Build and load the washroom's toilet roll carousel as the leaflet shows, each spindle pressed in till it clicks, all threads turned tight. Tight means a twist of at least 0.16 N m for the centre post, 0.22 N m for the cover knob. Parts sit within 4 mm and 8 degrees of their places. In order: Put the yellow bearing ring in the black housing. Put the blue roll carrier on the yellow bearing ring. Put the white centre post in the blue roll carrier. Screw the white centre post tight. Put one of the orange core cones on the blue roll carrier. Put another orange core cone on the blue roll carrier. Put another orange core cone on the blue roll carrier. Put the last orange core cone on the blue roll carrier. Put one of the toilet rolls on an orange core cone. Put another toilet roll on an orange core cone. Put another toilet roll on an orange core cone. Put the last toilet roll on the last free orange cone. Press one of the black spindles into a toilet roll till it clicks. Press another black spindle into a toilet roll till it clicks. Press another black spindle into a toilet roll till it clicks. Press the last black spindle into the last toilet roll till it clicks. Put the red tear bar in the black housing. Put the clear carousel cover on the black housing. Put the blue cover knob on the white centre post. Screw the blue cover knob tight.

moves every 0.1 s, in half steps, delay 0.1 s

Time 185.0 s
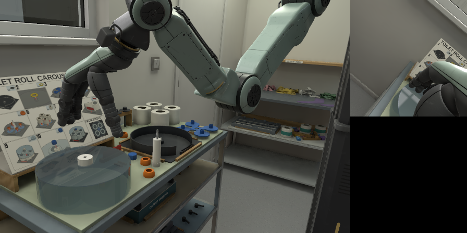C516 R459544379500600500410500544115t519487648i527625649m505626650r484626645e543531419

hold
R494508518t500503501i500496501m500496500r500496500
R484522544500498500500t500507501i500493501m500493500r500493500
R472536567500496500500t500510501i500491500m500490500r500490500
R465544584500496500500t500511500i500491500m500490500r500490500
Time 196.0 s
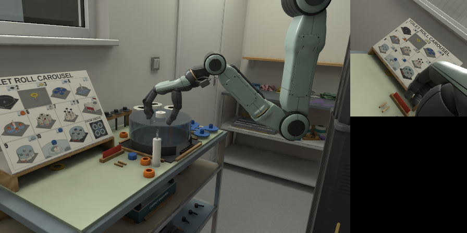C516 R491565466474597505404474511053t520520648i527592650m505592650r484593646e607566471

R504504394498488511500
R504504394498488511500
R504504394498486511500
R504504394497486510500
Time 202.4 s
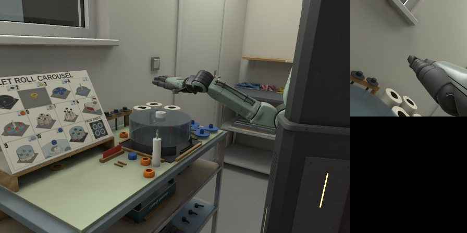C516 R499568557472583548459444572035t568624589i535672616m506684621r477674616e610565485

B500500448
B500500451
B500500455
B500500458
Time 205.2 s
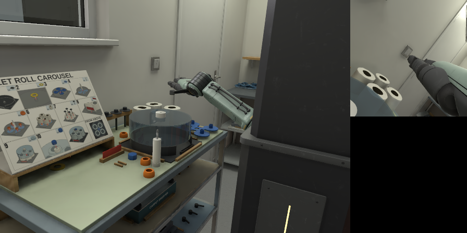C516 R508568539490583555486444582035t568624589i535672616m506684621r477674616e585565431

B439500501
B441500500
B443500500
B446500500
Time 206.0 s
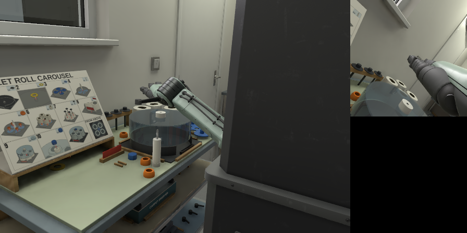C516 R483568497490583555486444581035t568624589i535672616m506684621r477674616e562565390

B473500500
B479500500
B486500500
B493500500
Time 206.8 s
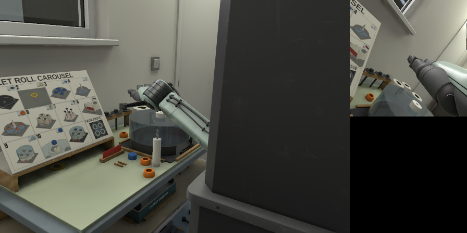C516 R474568484488583555483444581035t568624589i535672616m506684621r477674616e556565381

B500500548
B500500555
B500500557
R500500500 B500500555
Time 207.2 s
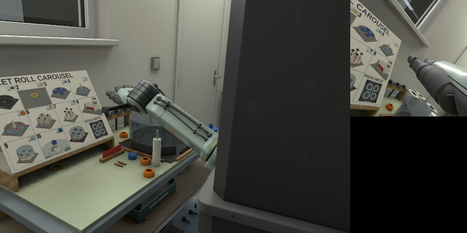C516 R454568470480583552471444578035t568624589i535672616m506684621r477674616e551565381

B500500551
B500500544
B500500534
R503500502 B500500521
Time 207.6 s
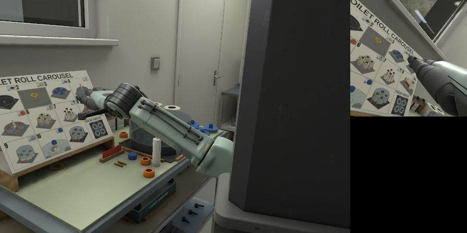C516 R439568453472583549460444572035t568624589i535672616m506684621r477674616e548565380

B500500508
hold
R502498501
hold
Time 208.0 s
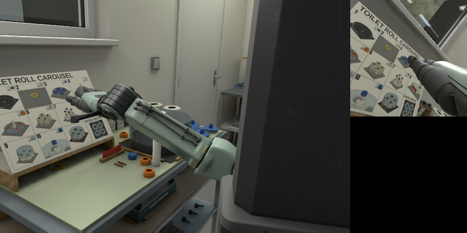C516 R437568450471583548458444571035t568624589i535672616m506684621r477674616e548565380

hold
hold
R500502500
R500512500e500512500
R500524500e500526500
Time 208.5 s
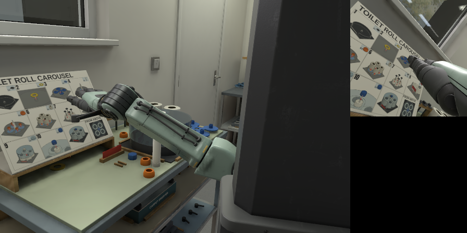C516 R437568450471583548458444571035t568624589i535672616m506684621r477674616e548565380

R500536500m500500501e500536500
R500546500e503540499
R500548500e503542499
R500544500e501542498
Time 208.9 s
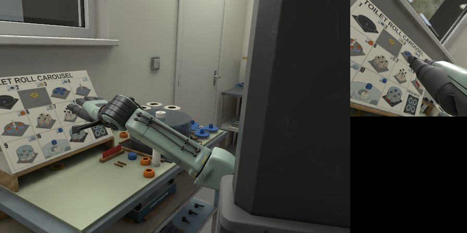C516 R437578450471583548458444571035t568624589i535672616m506684622r477674616e548575380

R500542500e500542500
R500544500m500500499e500542500
R500542500e500542500
R500538500m500500499e500540500
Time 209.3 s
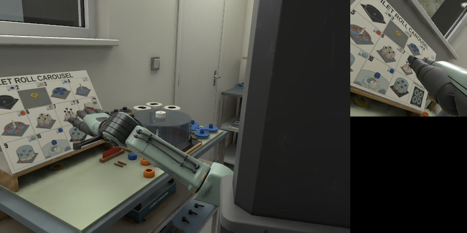C516 R437588450471583548458444571034t568624589i535672616m506683622r477674616e548584380

R500538500e500540500
R500540500e500540500
R500538500e500540500
R500538500e500540500
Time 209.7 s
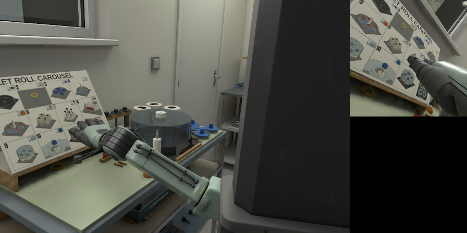C516 R437596450471583548458444571034t568624589i535672616m506684622r477674616e548593380

R500538500e500540500
R500536500e500540500
R500528500e497540501
R500516500e497526501
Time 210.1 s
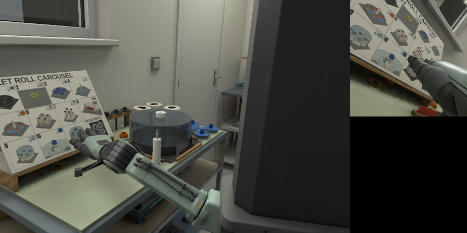C516 R437605450471583548458444571034t568624589i535672616m506684622r477674616e548602380

hold
hold
hold
hold
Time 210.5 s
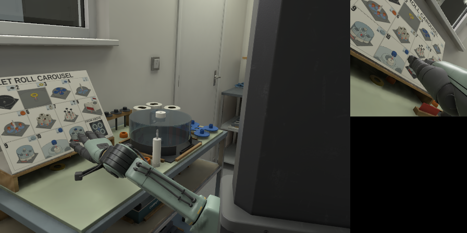C516 R437606450471583548458444571034t568624589i535672616m506684622r477674616e548603380

R501516494498492499500
R500534488497482498500
R498546487497474498500
R499554486495470497500
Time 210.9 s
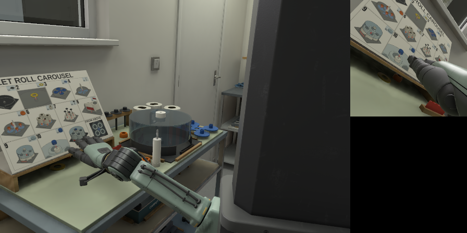C516 R436612448467584543449446567034t568624589i535672616m506684621r477674616e552603379

R497558485496468495500
R495558488496468495500
R494554490495470497500
R495548493495472497500
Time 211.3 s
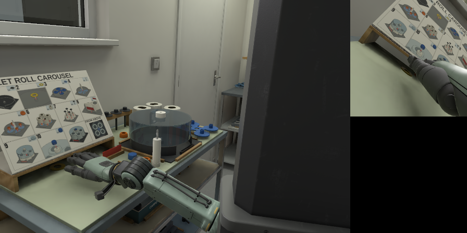C516 R435625445461587531432450554034t568624589i535672616m506684621r477674616e557604377

R496538495497478498500
R497526498498486499500
R488516505498492499500
R476506514
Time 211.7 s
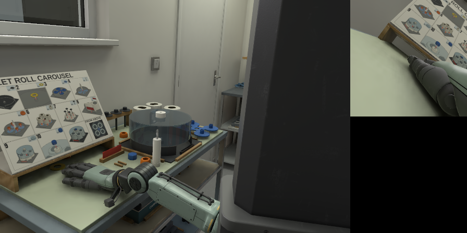C516 R433631444459588525425452546035t568624589i535672616m506684621r477674616e556604378

R461502523
R450500531
R453498528
R466498519
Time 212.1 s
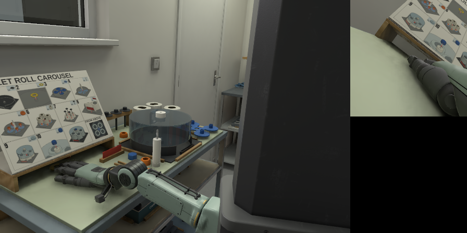C516 R423632450459588524425453546035t568624589i535672616m506684621r477674616e546603384

R483500509
R496500502
hold
hold
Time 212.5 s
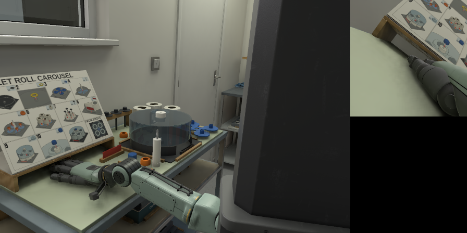C516 R421632451459588525425452546035t568624589i535672616m506684621r477674616e544602385

Rm500495505
hold
hold
Rm500499502
R500500500m500498503
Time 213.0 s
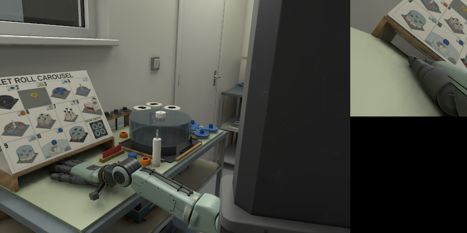C516 R421632451459588525425452546033t568624589i535672616m506680626r477674616e544602385

Rm500497505
Rm500496505
hold
Rm500503496
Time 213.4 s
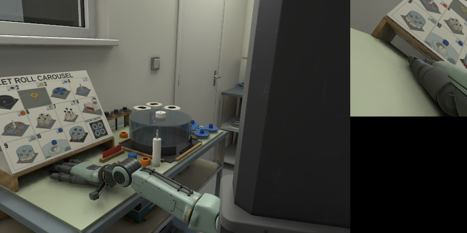C516 R421631451459588525425452546032t568624589i535672616m506679628r477674616e544602385

Rm500505494
Rm500505494
Rm500501498
Rm500497502
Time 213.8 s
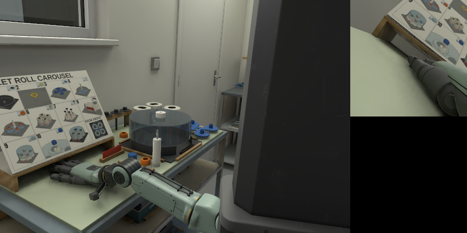C516 R421632451459588525425452546035t568624589i535672616m506684622r477674616e544602385

Rm500496504
R510498494m500497503
R527498486m500498502
R540498484
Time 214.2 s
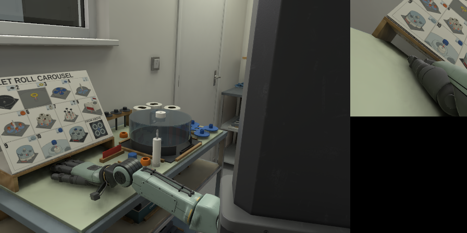C516 R424631450459588525425452546032t568624589i535672616m506680626r477674616e547603383

R547500491m500499502
R551500504
R550500518m500499501
R546502525m500498501
